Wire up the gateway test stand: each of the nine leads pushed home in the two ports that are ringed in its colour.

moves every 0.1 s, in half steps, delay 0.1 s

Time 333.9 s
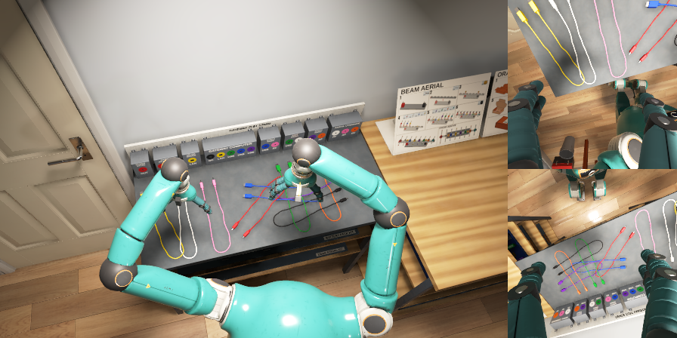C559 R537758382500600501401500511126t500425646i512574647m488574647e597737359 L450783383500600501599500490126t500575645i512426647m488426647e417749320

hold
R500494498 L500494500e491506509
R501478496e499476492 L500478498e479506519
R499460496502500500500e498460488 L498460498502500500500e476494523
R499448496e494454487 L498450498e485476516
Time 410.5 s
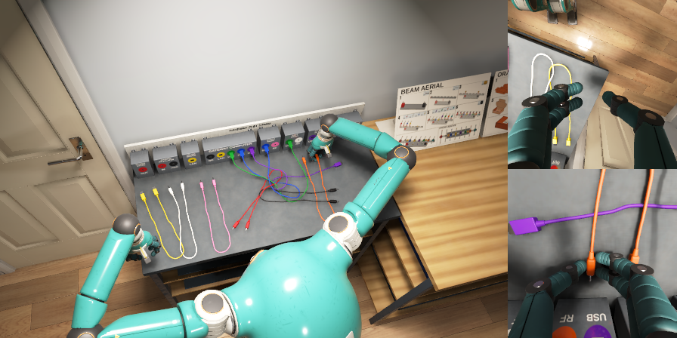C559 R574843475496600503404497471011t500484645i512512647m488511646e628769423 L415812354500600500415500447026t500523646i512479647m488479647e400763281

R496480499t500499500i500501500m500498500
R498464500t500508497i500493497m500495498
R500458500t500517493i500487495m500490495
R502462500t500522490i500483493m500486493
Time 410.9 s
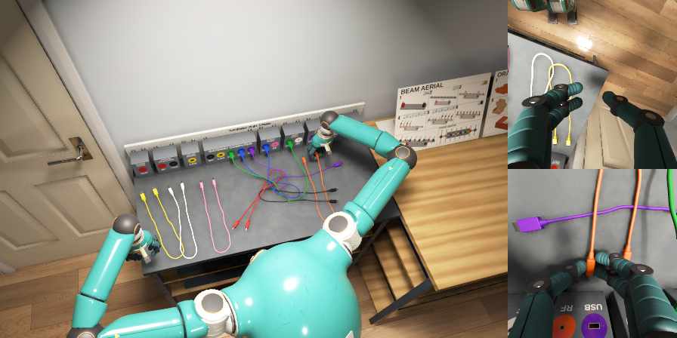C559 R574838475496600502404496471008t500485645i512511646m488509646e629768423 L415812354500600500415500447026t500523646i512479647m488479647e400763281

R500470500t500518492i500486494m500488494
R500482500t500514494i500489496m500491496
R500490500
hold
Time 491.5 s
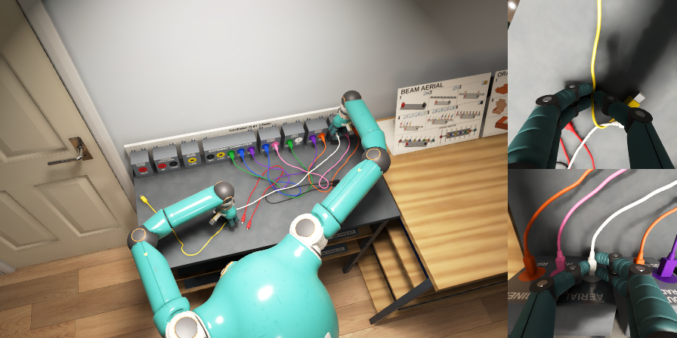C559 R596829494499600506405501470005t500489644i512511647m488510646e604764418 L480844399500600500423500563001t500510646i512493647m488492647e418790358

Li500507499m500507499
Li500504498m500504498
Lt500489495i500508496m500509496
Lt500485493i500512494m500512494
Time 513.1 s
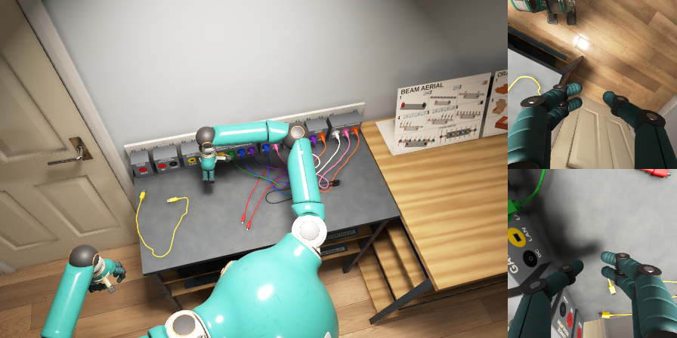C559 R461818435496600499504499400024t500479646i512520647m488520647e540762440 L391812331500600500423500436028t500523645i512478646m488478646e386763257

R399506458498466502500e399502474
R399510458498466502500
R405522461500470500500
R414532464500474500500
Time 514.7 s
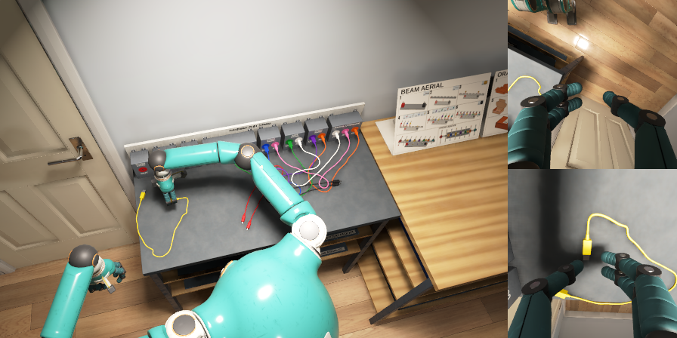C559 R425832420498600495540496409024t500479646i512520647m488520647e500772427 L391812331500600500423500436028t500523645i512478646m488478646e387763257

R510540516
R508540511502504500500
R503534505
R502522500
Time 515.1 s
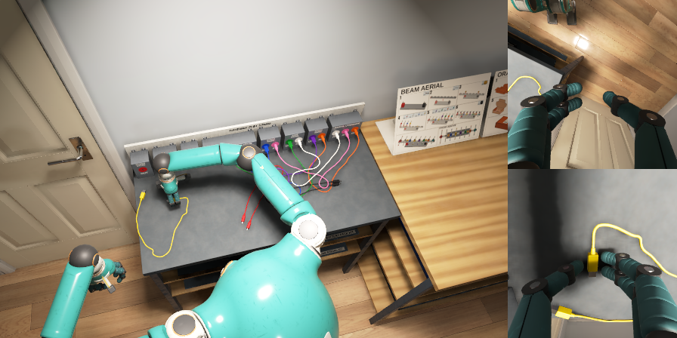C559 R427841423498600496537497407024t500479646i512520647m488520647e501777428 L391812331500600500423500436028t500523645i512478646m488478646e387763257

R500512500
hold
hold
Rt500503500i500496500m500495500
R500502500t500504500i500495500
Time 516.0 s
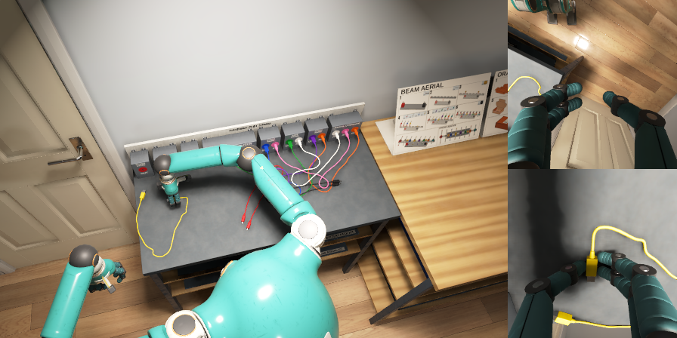C559 R427843423498600497536497407014t500483645i512514647m488513647e501778429 L391812331500600500423500436028t500523645i512478646m488478646e387763257

R500496498t500504498i500496498m500497498
R500488498t500512495i500490496m500491496
R498476500t500519491i500484493m500485493
R500466500t500519490i500484493m500485493
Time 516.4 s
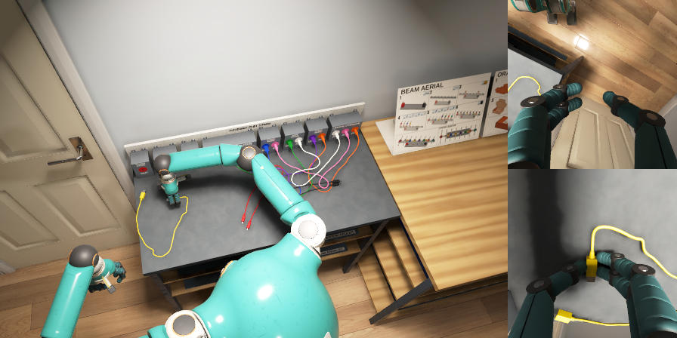C559 R427841423498600496537497407010t500485645i512513646m488512646e501778429 L391812331500600500423500436028t500523645i512478646m488478646e387763257

R500462500t500520491i500483493m500484493e500476498
R500462500t500519491e499472496
R500472500t500516493i500485494m500486495
R500480500t500513495i500488496m500489496
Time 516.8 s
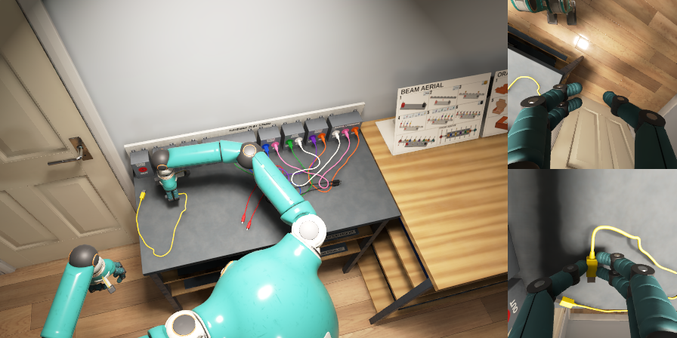C559 R426833423498600496537497407009t500486644i512513646m488511646e501773428 L391811331500600500423500436028t500523645i512478646m488478646e387763257

hold
R500496502i500488495
hold
R500500500
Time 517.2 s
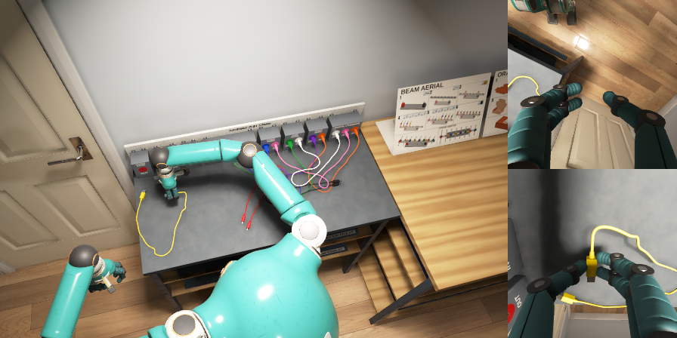C559 R427832423498600496537497407010t500485645i512513647m488511646e502772428 L391812331500600500423500436028t500523645i512478646m488478646e387763257

hold
R500500500
R502492500
R506482503500504500500
R512468504500514500500
R517460507500522500500
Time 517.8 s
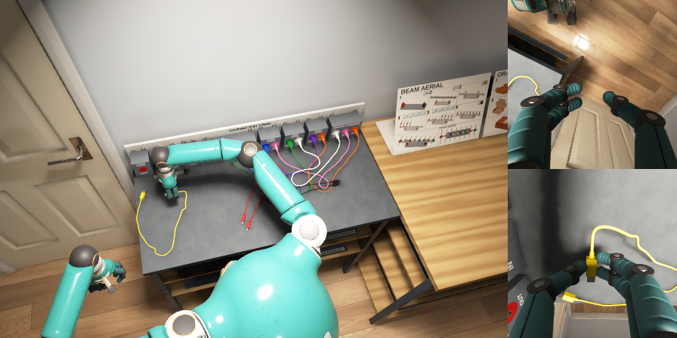C559 R427830423498600496536497407010t500485645i512513647m488511646e502771428 L391812331500600500423500436028t500523645i512478646m488478646e387763257

R528452513500532500500
R542452519500542500500
R555460523500550500500
R565470526500556500500e567470525
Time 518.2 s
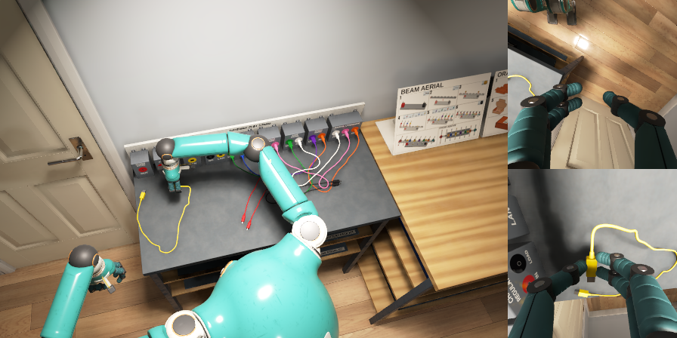C559 R433820426497600497513497401010t500485645i512513647m488511646e509766431 L391812331500600500423500436028t500523645i512478646m488478646e387763257

R568482529500558500500
R568492529500560500500
R568502529498560500500
R568500531500560500500
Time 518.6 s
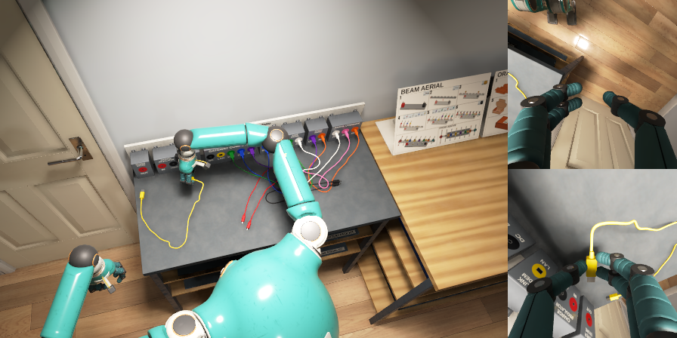C559 R448816432495600499469498405010t500485645i512513647m488511646e524761437 L391812331500600500423500436028t500523645i512478646m488478646e387763257

R568502531500560500500e569488511 Le500502500
R566506532500560500500e568490506
R563512538500558500500e562498506
R560520546500556500500e558506505
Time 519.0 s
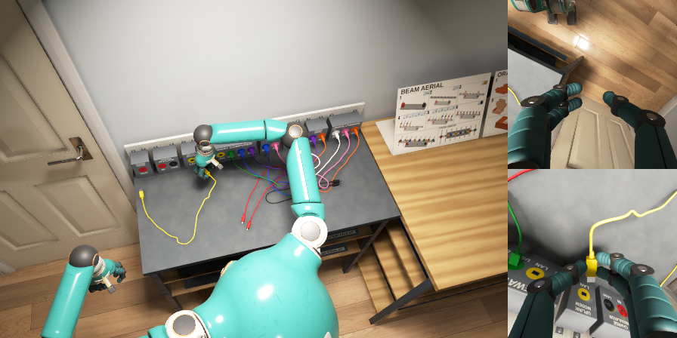C559 R463817439494600501431497428010t500485645i512513647m488511646e540759439 L391812331500600500423500436028t500523645i512478646m488478646e387763257

R549530550500550500500e546508503
R539540551500544500500
R523536546500530500500
R512536538500518500500
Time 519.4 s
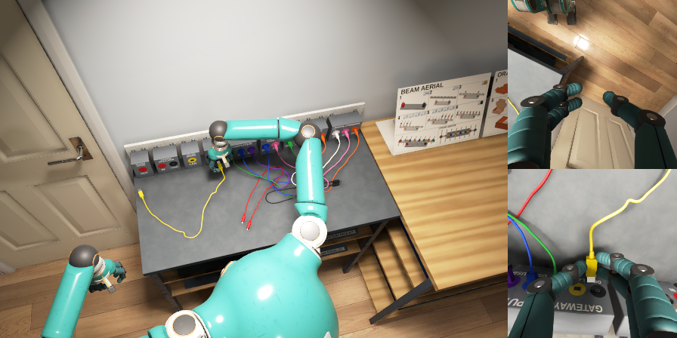C559 R473823450495600503409496459010t500485645i512513647m488511646e550761440 L391812331500600500423500436028t500523645i512478646m488478646e387764257

R506530529
R503518519502502500500
R500508510
hold
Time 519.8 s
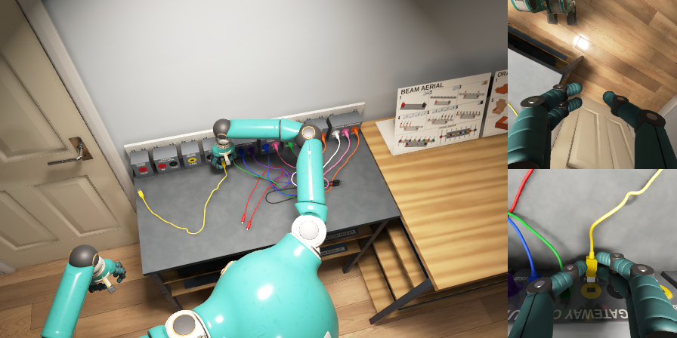C559 R475829456495600503406496467010t500485645i512513647m488511646e551764441 L391812331500600500423500436028t500523645i512478646m488478646e387764257

R500500500
hold
R500500500
R497500504
R495502507
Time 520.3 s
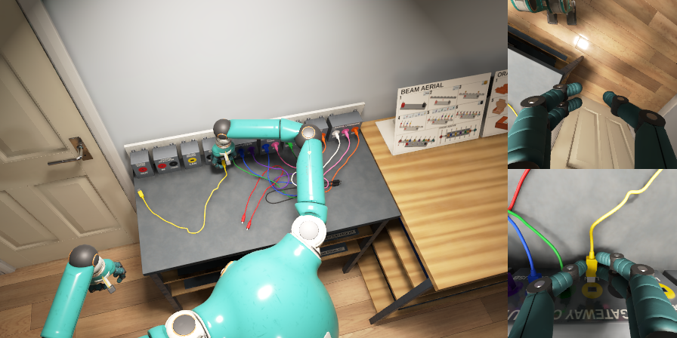C559 R475829457495600504406496467010t500485645i512513647m488511646e551764441 L391812331500600500423500436028t500523645i512478646m488478646e387764257

R495502509
R494500511
R496500512
R496500512
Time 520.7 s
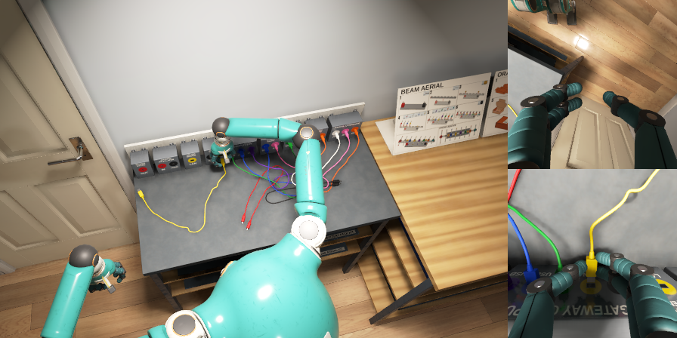C559 R474829459495600504406496467010t500485645i512513647m488511646e549765442 L391812331500600500423500436028t500523645i512478646m488478646e387764257

R496500514
R498500516
R498500514
R498500510
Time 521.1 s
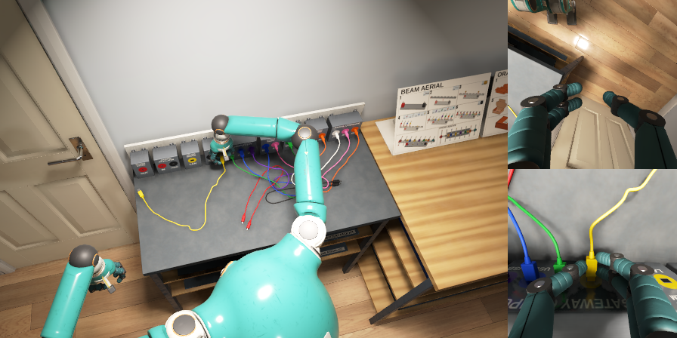C559 R473829462495600503406496467010t500485645i512513647m488511646e548766442 L391812331500600500423500436028t500523645i512478646m488478646e387764257

R499500508t500516492i500487494m500488495
Rt500518491i500485493m500487494
Rt500520490i500484493m500485493
hold
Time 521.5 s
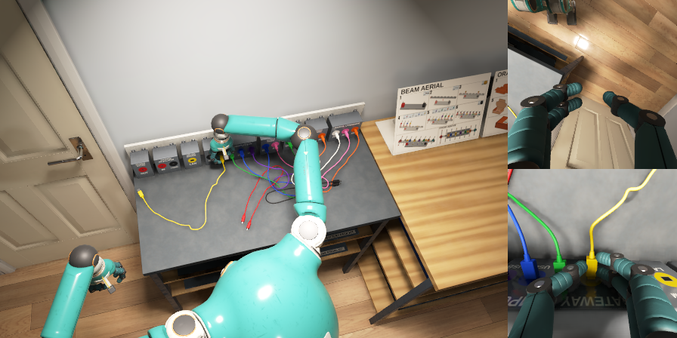C559 R473829462495600503406496467009t500486645i512513646m488511646e548766442 L391812331500600500423500436028t500523645i512478646m488478646e387764257

R497500506t500522489i500482492m500483492
R496500512t500523488i500480491m500482492
R496500516
R495500517
R495500519
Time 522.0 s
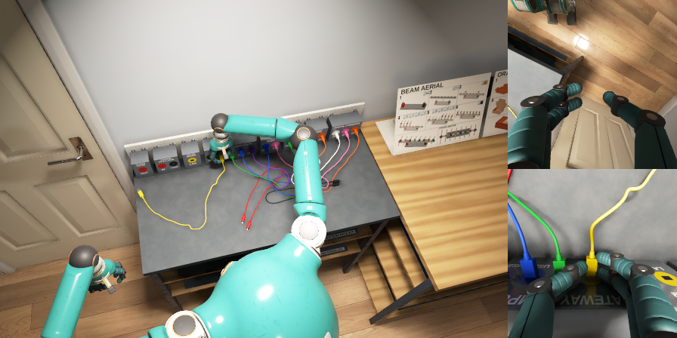C559 R473829463495600503406496467009t500486644i512513646m488511646e547766442 L391812330500600500423500436028t500523645i512478646m488478646e387764257

R495500519
hold
hold
R499500508t500518491i500485493m500486494
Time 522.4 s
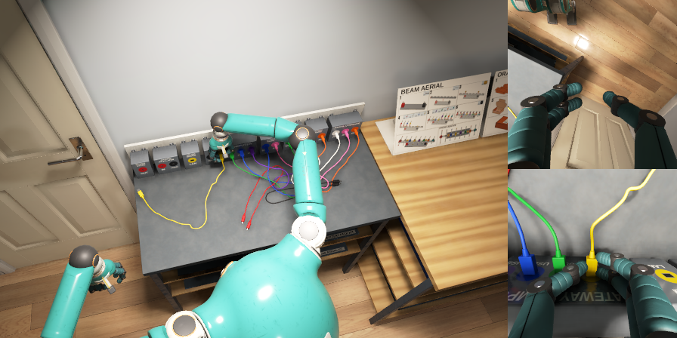C559 R473829464495600503406497467009t500486644i512513646m488511646e546766442 L391812330500600500423500436028t500523645i512478646m488478646e387764257

R500500502t500506497i500495498m500495498
R500500500t500499500i500501500m500501500
R500500500500500502500t500498500i500502500m500502500
Rt500497500i500503500m500503500
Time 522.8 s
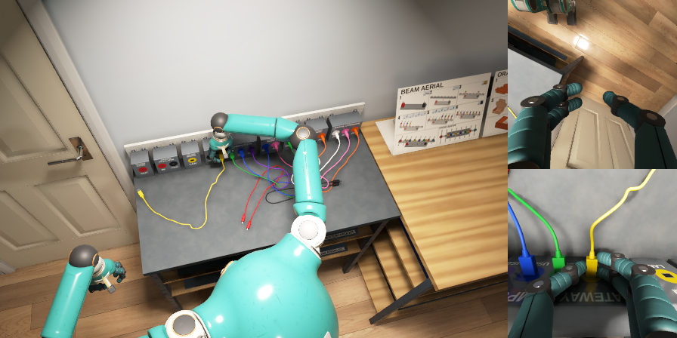C559 R473829464495600503406496467012t500484645i512514647m488512647e547766442 L391812331500600500423500436028t500523645i512478646m488478646e387764257

R500500500t500496500i500504500m500504500
R501490494t500495500i500505500m500508500
R504476486t500498501m500508500
R510458475m500505500e515474492
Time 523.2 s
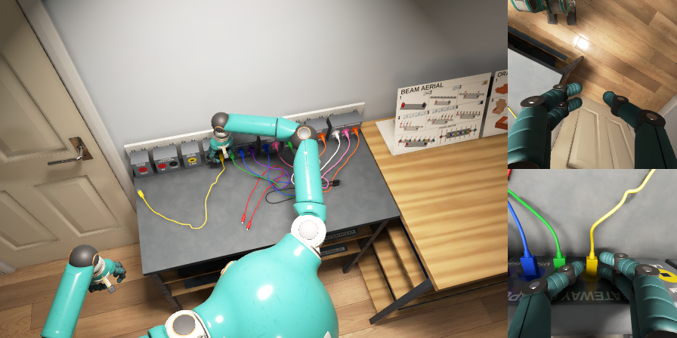C559 R473828463494600503406496467022t500479645i512519647m488518647e547766442 L391812331500600500423500436028t500523645i512478646m488478646e387764257

R522444465500498498500t500498500i500502500m500503500e524466490
R544438452498490498500t500498500i500502500m500501500e549466487
R572450442497482495500
R590458443498476498500
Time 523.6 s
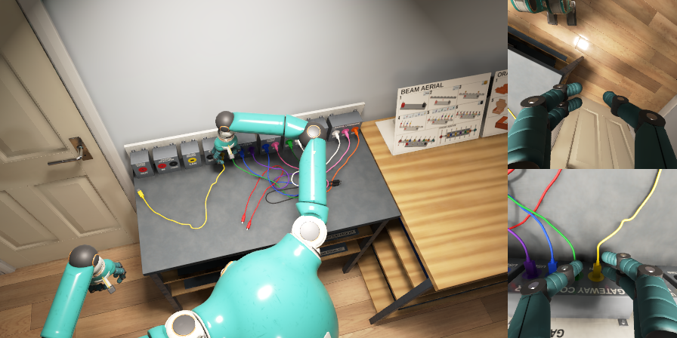C559 R480816454495600503407497462027t500478645i512521647m488522647e554760440 L391812331500600500423500436028t500523645i512478646m488478646e386764257

R604484445497474495500
R607492450497472495500
R602494453496474497500
R589496459496480497500
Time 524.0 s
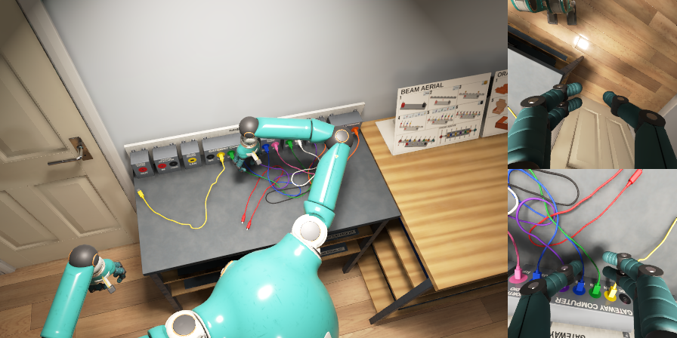C559 R503812443497600502416499445027t500478645i512522647m488522647e575758435 L391812331500600500423500436028t500523645i512478646m488478646e387763257

R572498467496484497500
R550500477498490498500
R533498485498494498500
R515498492
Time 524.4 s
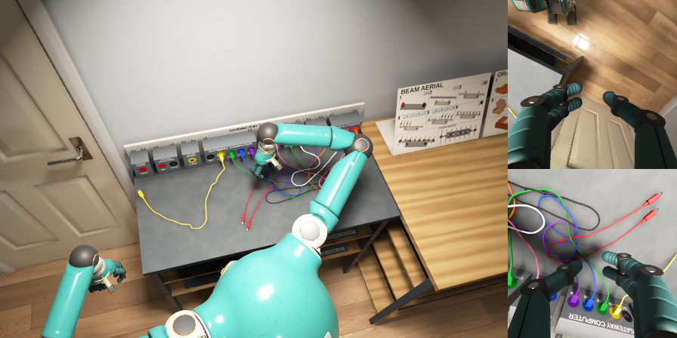C559 R517812437498600501422499437027t500478645i512522647m488522647e590759428 L391812331500600500423500436028t500523645i512478646m488478646e387763257

R504500499
hold
hold
B500499497
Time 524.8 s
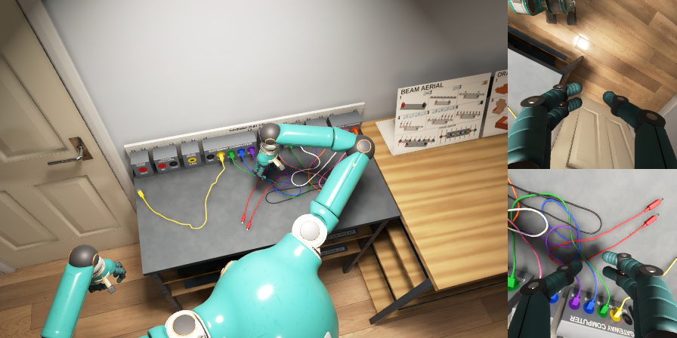C559 R518812436499600500423499436027t500478645i512522647m488522647e592759426 L391812331500600500423500436028t500523645i512478646m488478646e387763257

B499497487
B498494474
B496490460
B495487448
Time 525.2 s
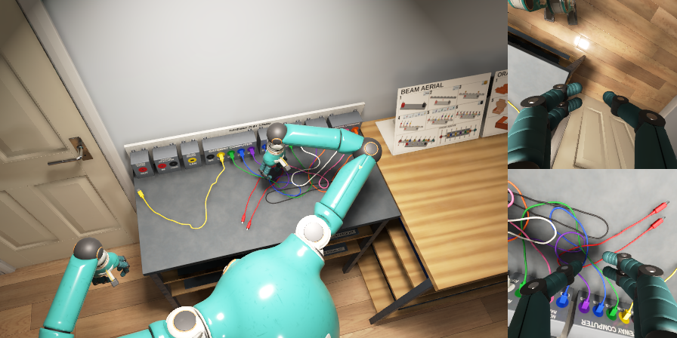C559 R526812436499600500420499441027t500478645i512522647m488522647e597759424 L394812338500600500419500441028t500523645i512478646m488478646e386763262

B495486439
B494484432
B493483428
B493483426
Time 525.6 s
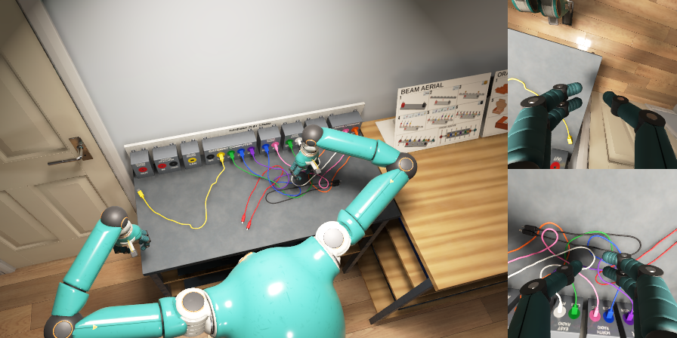C559 R557812434499600500410499457027t500478645i512522647m488522647e623759409 L408812363500600500410500457028t500523645i512478646m488478646e386763288

B494483428
B494484432
B494486438
B495488447
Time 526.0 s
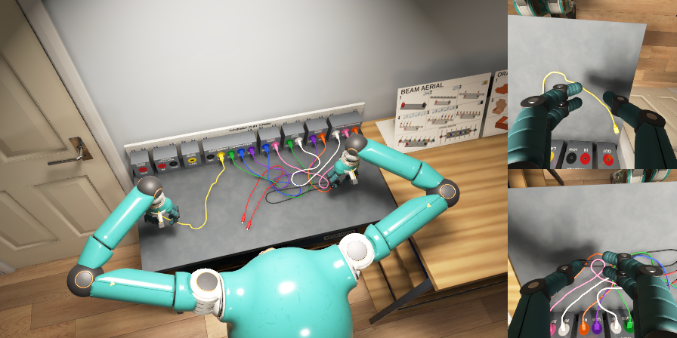C559 R590812425499600500403499477027t500478645i512522647m488522647e650759386 L430812387500600500403500478028t500523645i512478646m488478646e392763319

B497490458
B498493471
B499496484
hold
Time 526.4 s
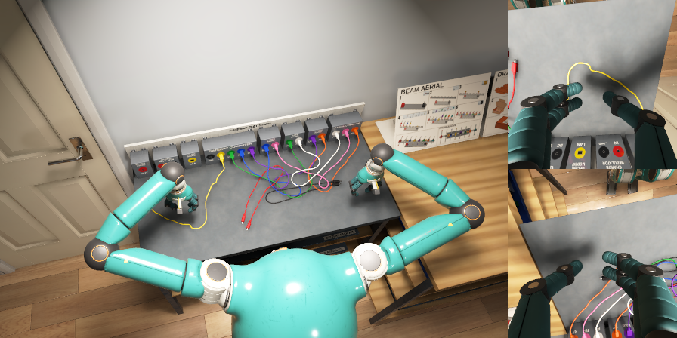C559 R607812416499600501401499489027t500478645i512522647m488522647e663759369 L443812398500600500401500489028t500523645i512478646m488478646e398763337

hold
hold
hold
hold
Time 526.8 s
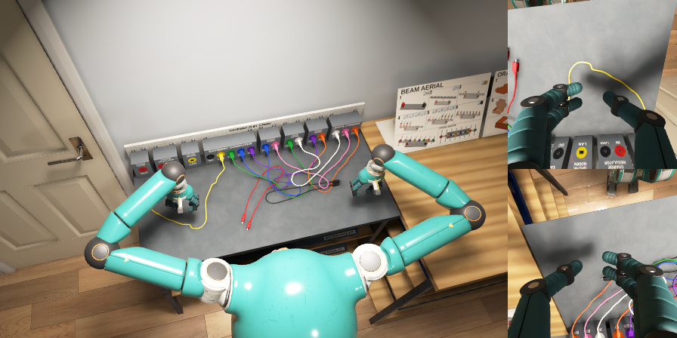C559 R607812416499600501401499489027t500478645i512522647m488522647e664759368 L443812398500600500401500489028t500523645i512478646m488478646e399763338

L491502505500498500500m500499500
L480504511t500496499i500502500m500502500
L464506523500494500500t500498500
L451508531502490500500t500496499i500503500m500503500
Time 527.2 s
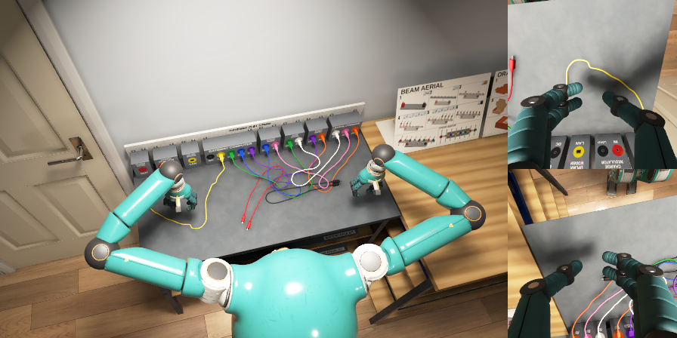C559 R607812416499600501401499489027t500478645i512522647m488522647e664759368 L440812400500600500401500488025t500521645i512479646m488479646e399763338

L433510542502486500500t500500501i500501500m500501500
L420512548502482498500
L411514555502478498500
L406516558502476500500
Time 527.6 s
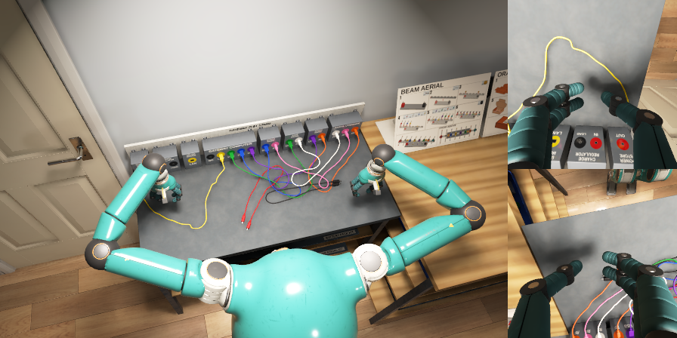C559 R607812416499600501401499489027t500478645i512522647m488522647e664759368 L425815409501600501403502476023t500521646i512481646m488481646e398765338

L406518558504476501500
L408522557504476501500
L415528554502478500500
L421538551502480500500
